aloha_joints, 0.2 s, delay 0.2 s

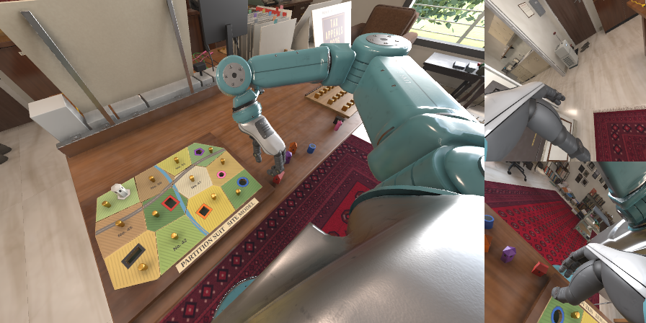R joints 111 56 -96 118 123 -106 -119, 364 -264 93, 0 1 -100, -100 -8 0, 31, tips 15 24 124, 24 70 125, 6 70 125. L joints 119 145 -35 119 104 -113 13, 94 539 309, 0 0 -100, -78 -63 0, 96, tips 15 12 123, 21 -106 124, 4 -106 125. Torso joints 154. Base. Head -39 52. Camera 197 -48 438, 48 -39 -78, -63 -78 0
[2.082, 2.533, -0.609, 2.073, 1.823, -1.977, 0.227, 1.00, 0.015, 0.012, 0.123, 0.021, -0.106, 0.124, 0.004, -0.106, 0.125, 1.932, 0.978, -1.671, 2.064, 2.151, -1.848, -2.070, 0.32, 0.015, 0.024, 0.124, 0.024, 0.070, 0.125, 0.006, 0.070, 0.125, 0.154, 0.000, 0.000, 0.000, -0.683, 0.901]

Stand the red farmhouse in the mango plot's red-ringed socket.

[2.079, 2.531, -0.604, 2.069, 1.825, -1.979, 0.227, 1.00, 0.015, 0.012, 0.123, 0.021, -0.106, 0.124, 0.004, -0.106, 0.125, 1.874, 1.091, -1.703, 2.192, 1.994, -1.916, -2.274, 0.32, 0.015, 0.024, 0.124, 0.024, 0.070, 0.126, 0.006, 0.070, 0.125, 0.153, 0.000, 0.000, 0.000, -0.683, 0.901]
